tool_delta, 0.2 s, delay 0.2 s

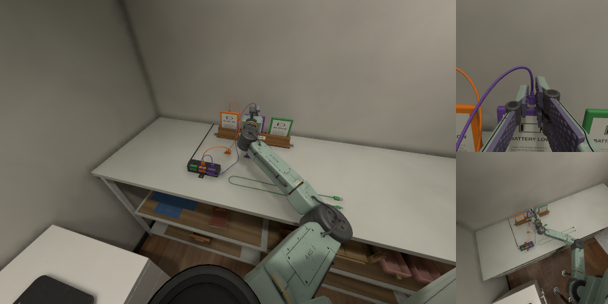R 138 352 719, 26 -2 97, 97 -4 -26, 10. Base. Head -20 41. Camera 543, 0 66 75, 100 0 0

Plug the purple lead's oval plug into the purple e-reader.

R486499501500495501490 B500500500 E500500
